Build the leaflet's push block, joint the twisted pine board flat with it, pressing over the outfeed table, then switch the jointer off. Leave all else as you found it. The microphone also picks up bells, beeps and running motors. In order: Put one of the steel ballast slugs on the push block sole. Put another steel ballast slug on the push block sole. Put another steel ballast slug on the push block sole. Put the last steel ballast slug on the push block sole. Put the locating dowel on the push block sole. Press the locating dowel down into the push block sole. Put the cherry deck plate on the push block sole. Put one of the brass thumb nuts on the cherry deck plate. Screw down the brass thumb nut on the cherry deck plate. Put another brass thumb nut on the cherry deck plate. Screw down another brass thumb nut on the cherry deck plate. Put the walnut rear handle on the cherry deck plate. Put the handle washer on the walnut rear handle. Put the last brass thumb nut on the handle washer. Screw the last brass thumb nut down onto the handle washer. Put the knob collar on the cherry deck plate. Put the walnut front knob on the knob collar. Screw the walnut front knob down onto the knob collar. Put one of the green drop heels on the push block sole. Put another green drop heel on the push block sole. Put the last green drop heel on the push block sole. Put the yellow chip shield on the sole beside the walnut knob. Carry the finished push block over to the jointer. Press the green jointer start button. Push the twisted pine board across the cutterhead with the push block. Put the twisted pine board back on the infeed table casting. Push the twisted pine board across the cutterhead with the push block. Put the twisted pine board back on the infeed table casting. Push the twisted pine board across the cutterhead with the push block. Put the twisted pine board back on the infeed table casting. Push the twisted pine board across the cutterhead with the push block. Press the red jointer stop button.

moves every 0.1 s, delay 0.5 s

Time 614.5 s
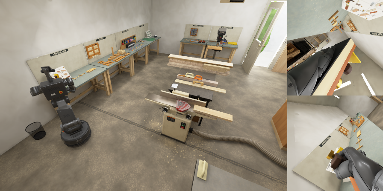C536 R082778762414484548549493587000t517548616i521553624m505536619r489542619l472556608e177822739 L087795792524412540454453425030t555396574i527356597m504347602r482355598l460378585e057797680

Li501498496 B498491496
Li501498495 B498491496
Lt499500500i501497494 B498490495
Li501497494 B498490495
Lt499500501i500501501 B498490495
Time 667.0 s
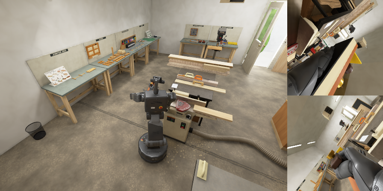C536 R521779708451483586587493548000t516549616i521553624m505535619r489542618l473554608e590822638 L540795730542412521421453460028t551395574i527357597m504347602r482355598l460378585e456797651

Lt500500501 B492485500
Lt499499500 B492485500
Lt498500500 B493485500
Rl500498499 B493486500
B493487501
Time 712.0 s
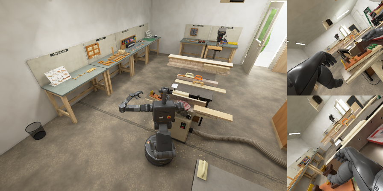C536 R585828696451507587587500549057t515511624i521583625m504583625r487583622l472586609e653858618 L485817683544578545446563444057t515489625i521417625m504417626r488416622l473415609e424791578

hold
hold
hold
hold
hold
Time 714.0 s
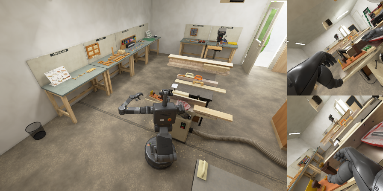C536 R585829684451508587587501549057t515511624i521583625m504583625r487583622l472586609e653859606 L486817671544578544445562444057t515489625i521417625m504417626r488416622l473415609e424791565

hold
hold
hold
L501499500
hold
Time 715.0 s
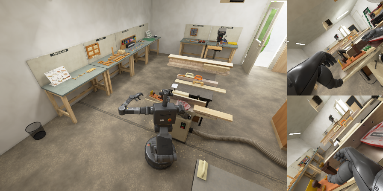C536 R585828683451508587587500549057t515511624i521583625m504583625r487583622l472586609e653859605 L486817670544578544446563444057t515489625i521417625m504417626r488416622l473415609e424791565

hold
hold
hold
hold
hold
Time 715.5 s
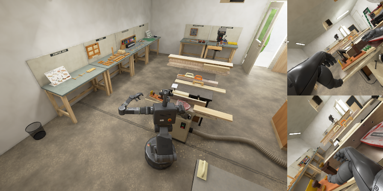C536 R585828683451508587587500549057t515511624i521583625m504583625r487583622l472586609e653859605 L486817670544578545446563444057t515489625i521417625m504417626r488416622l473415609e424791565

hold
hold
hold
hold
hold
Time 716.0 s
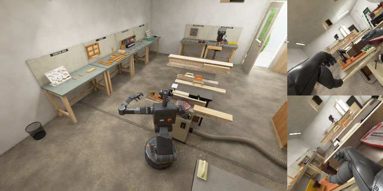C536 R585828683451508587587500549057t515511624i521583625m504583625r487583622l472586609e653859605 L486817670544578545446562444057t515489625i521417625m504417626r488416622l473415609e424791565

hold
hold
hold
hold
hold
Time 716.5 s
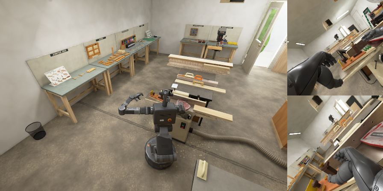C536 R585828683451508587587500549057t515511624i521583625m504583625r487583622l472586609e653859605 L486817670544578545446562444057t515489625i521417625m504417626r488416622l473415609e424791565

hold
hold
hold
hold
hold
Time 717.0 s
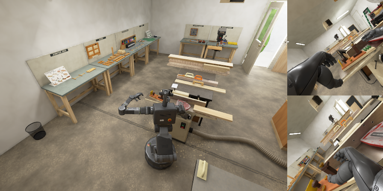C536 R585828683451508587587500549057t515511624i521583625m504583625r487583622l472586609e653859605 L486817670544578545446562444057t515489625i521417625m504417626r488416622l473415609e424791565

hold
hold
hold
hold
hold
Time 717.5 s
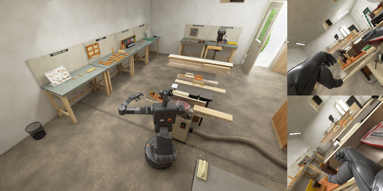C536 R585828683451508587587500549057t515511624i521583625m504583625r487583622l472586609e653859605 L486817670544578545446562444057t515489625i521417625m504417626r488416622l473415609e424791565

hold
hold
hold
R508499496
R514499493
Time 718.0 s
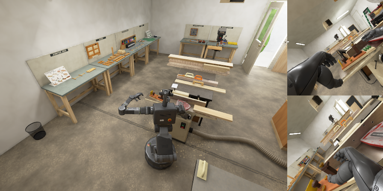C536 R585828683451508587587500549057t515511624i521583625m504583625r487583622l472586609e653859605 L486817670544578545446562444057t515489625i521417625m504417626r488416622l473415609e424791565

R518499491
R516500492
R510500495
hold
hold
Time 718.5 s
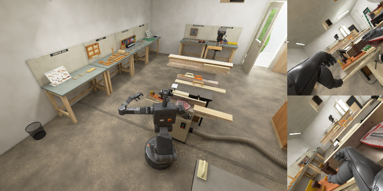C536 R586828683451508587587500549057t515511624i521583625m504583625r487583622l472586609e653858605 L486817670544578544446563444057t515489625i521417625m504417626r488416622l473415609e424791565

R501499501
hold
hold
hold
hold
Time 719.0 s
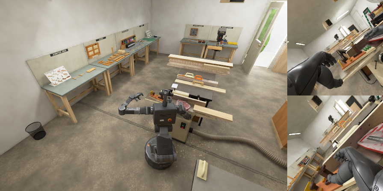C536 R592828679451508587587501549057t515511624i521583625m504583625r487583622l472586609e660857601 L486817670544578545446563444057t515489625i521417625m504417626r488416622l473415609e424791565

hold
hold
hold
hold
hold
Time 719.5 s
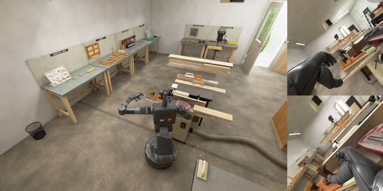C536 R592828680451508587587500549057t515511624i521583625m504583625r487583622l472586609e660857601 L486817670544578545446563444057t515489625i521417625m504417626r488416622l473415609e424791565

hold
hold
hold
hold
hold
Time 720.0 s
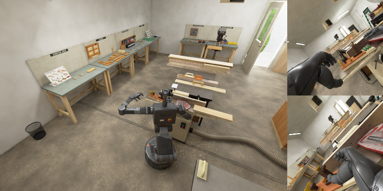C536 R592828680451508587587500549057t515511624i521583625m504583625r487583622l472586609e660857601 L486817670544578545446563444057t515489625i521417625m504417626r488416622l473415609e424791565

hold
Re506493507
Re513482518
Re516474525
Re515472526
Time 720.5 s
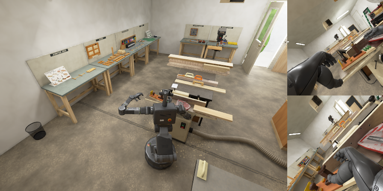C536 R592828680451508587587500549057t515511624i521583625m504583625r487583622l472586609e660857601 L486817670544578545446563444057t515489625i521417625m504417626r488416622l473415609e424791565

Re513471525
Re511470524
Re509470524
Re506471523
Re504471522
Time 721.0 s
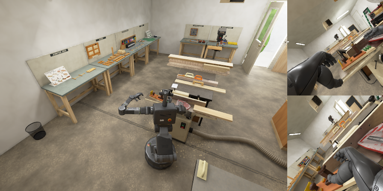C536 R592828679451507587587500549057t515511624i521583625m504583625r487583622l472586609e663851607 L486817670544578545446563444057t515489625i521417625m504417626r488416622l473415609e424791565

Re503470521
Re501476516
hold
hold
hold
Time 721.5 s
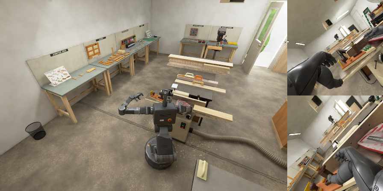C536 R592828680451507587587500549057t515511624i521583625m504583625r487583622l472586609e669836618 L486817671544578544446562444057t515489625i521417625m504417626r488416622l473415609e424791565

hold
hold
hold
hold
hold
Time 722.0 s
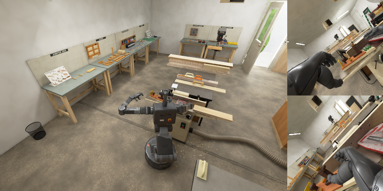C536 R592828680451508587587500549057t515511624i521583625m504583625r487583622l472586609e669827625 L486817671544578544446562444057t515489625i521417625m504417626r488416622l473415609e424791565

hold
hold
hold
hold
hold
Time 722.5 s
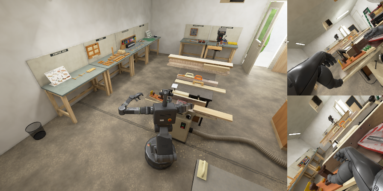C536 R592828680451508587587500549057t515511624i521583625m504583625r487583622l472586609e669827625 L486817671544578544446562444057t515489625i521417625m504417626r488416622l473415609e424791565

hold
hold
hold
hold
hold
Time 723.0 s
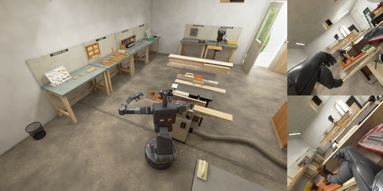C536 R592828680451508587587500549057t515511624i521583625m504583625r487583622l472586609e669827625 L486817671544578544446562444057t515489625i521417625m504417626r488416622l473415609e424791565

hold
hold
hold
hold
hold
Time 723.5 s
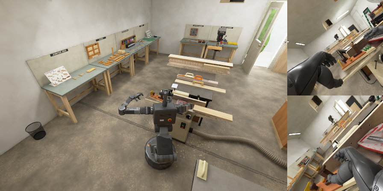C536 R592828680451508587587500549057t515511624i521583625m504583625r487583622l472586609e669827625 L486817671544578544446562444057t515489625i521417625m504417626r488416622l473415609e424791565

hold
hold
hold
hold
hold
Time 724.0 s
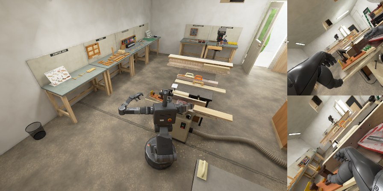C536 R592828680451508587587500549057t515511624i521583625m504583625r487583622l472586609e669827625 L486817671544578544446562444057t515489625i521417625m504417626r488416622l473415609e424791565

hold
hold
hold
hold
hold
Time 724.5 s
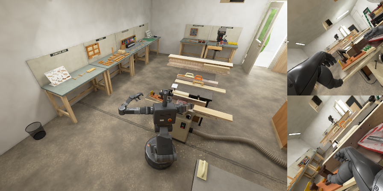C536 R592828680451508587587500549057t515511624i521583625m504583625r487583622l472586609e669827625 L486817671544578544446562444057t515489625i521417625m504417626r488416622l473415609e424791565

hold
hold
hold
hold
hold
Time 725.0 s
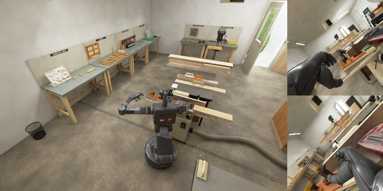C536 R592828680451508587587500549057t515511624i521583625m504583625r487583622l472586609e669827625 L486817671544578544446562444057t515489625i521417625m504417626r488416622l473415609e424791565

hold
hold
hold
hold
hold
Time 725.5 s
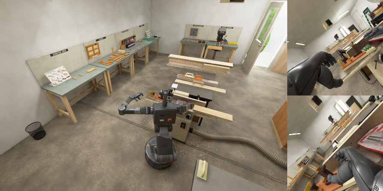C536 R592828680451508587587500549057t515511624i521583625m504583625r487583622l472586609e669827625 L486817671544578544446562444057t515489625i521417625m504417626r488416622l473415609e424791565

hold
hold
hold
hold
hold
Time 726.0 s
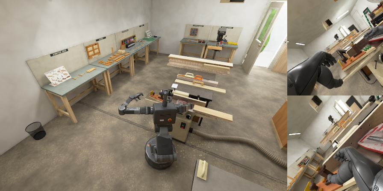C536 R592828680451508587587500549057t515511624i521583625m504583625r487583622l472586609e669827625 L486817671544578544446562444057t515489625i521417625m504417626r488416622l473415609e424791565

hold
hold
hold
hold
hold
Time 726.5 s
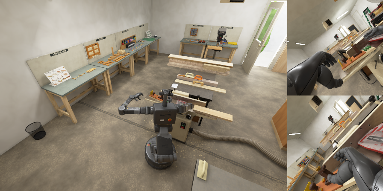C536 R592828680451508587587500549057t515511624i521583625m504583625r487583622l472586609e669827625 L486817671544578544446562444057t515489625i521417625m504417626r488416622l473415609e424791565

hold
hold
hold
hold
hold
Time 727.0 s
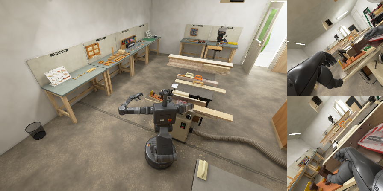C536 R592828680451508587587500549057t515511624i521583625m504583625r487583622l472586609e669827625 L486817671544578544446562444057t515489625i521417625m504417626r488416622l473415609e424791565

hold
hold
hold
hold
hold
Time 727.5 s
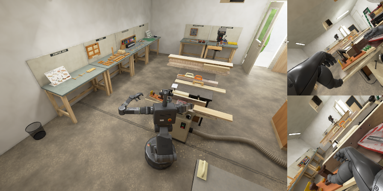C536 R592828680451508587587500549057t515511624i521583625m504583625r487583622l472586609e669827625 L486817671544578544446562444057t515489625i521417625m504417626r488416622l473415609e424791565

hold
hold
hold
hold
hold
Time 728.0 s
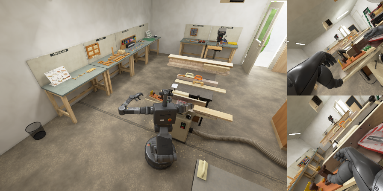C536 R592828680451508587587500549057t515511624i521583625m504583625r487583622l472586609e669827625 L486817671544578544446562444057t515489625i521417625m504417626r488416622l473415609e424791565

hold
hold
hold
hold
hold
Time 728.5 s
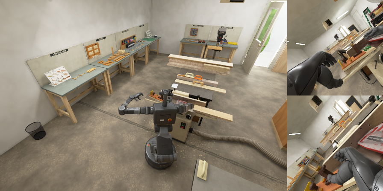C536 R592828680451508587587500549057t515511624i521583625m504583625r487583622l472586609e669827625 L486817671544578544446562444057t515489625i521417625m504417626r488416622l473415609e424791565

hold
hold
hold
hold
hold
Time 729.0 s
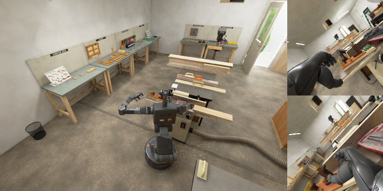C536 R592828680451508587587500549057t515511624i521583625m504583625r487583622l472586609e669827625 L486817671544578544446562444057t515489625i521417625m504417626r488416622l473415609e424791565

R499500504
R496500510e495505502
R491499520e490508504
R487499528501500500500
R485498532
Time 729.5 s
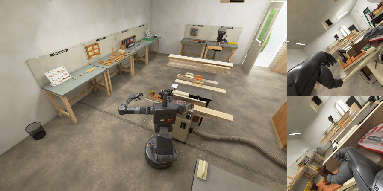C536 R592828680451508587587500549057t515511624i521583625m504583625r487583622l472586609e669827625 L486817671544578544446562444057t515489625i521417625m504417626r488416622l473415609e424791565

R486499530
R490499523500499501500
R494499515
R498499506
hold
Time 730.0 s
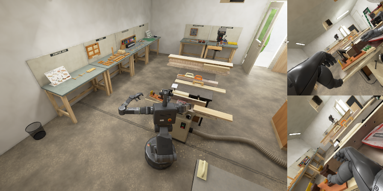C536 R588828689451507587587500549057t515511624i521583625m504583625r487583622l472586609e666830627 L486817670544578545445562444057t515489625i521417625m504417626r488416622l473415609e424791565

hold
hold
R501499500
hold
hold
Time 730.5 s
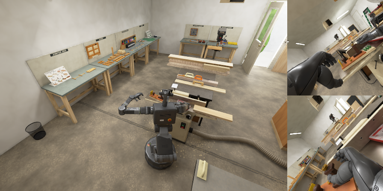C536 R583828697450506586587501550057t515511624i521583625m504583625r487583622l472586609e660830630 L486817671544578544445562444057t515489625i521417625m504417626r488416622l473415609e424791565

hold
hold
hold
hold
hold
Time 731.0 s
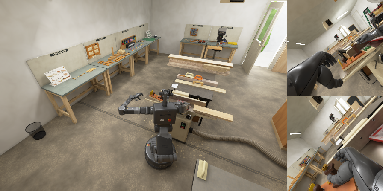C536 R583828698450507586587501550057t515511624i521583625m504583625r487583622l472586609e660830631 L486817671544578544446562444057t515489625i521417625m504417626r488416622l473415609e424791565

hold
hold
hold
hold
hold
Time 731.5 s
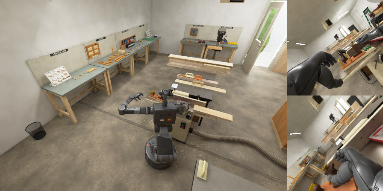C536 R583828698450507586587501550057t515511624i521583625m504583625r487583622l472586609e660830631 L486817671544578544446562444057t515489625i521417625m504417626r488416622l473415609e424791565

hold
hold
hold
hold
hold
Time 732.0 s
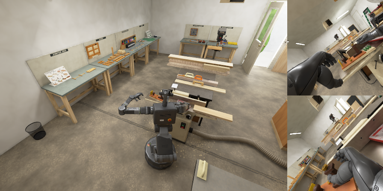C536 R583828698450507586587501550057t515511624i521583625m504583625r487583622l472586609e660830631 L486817671544578544446562444057t515489625i521417625m504417626r488416622l473415609e424791565

hold
hold
hold
hold
hold
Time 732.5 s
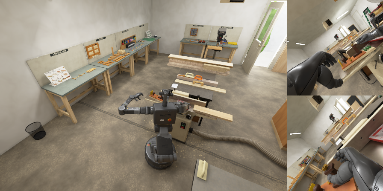C536 R583828698450507586587501550057t515511624i521583625m504583625r487583622l472586609e660830631 L486817671544578544446562444057t515489625i521417625m504417626r488416622l473415609e424791565

hold
hold
hold
hold
hold
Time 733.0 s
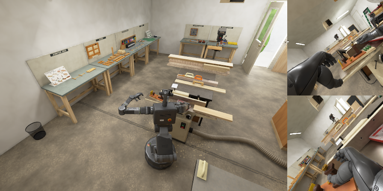C536 R583828698450507586587501550057t515511624i521583625m504583625r487583622l472586609e660830631 L486817671544578544446562444057t515489625i521417625m504417626r488416622l473415609e424791565

hold
hold
R498504504501500500500
R495509509
R490515516e487504506
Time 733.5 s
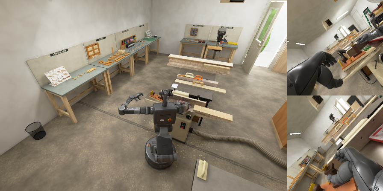C536 R583828698450507586587501550057t515511624i521583625m504583625r487583622l472586609e660830631 L486817671544578544446562444057t515489625i521417625m504417626r488416622l473415609e424791565

R487517520500500500500e483504508
R485515524e480504509
R485510525t500504500i500497500m500497500r500497500l500497500e480503509
R485506526t500509500i500492500m500491500r500492500l500492500e479501510
R486504525t500512500i500488500m500488500r500488500l500488500e479499510
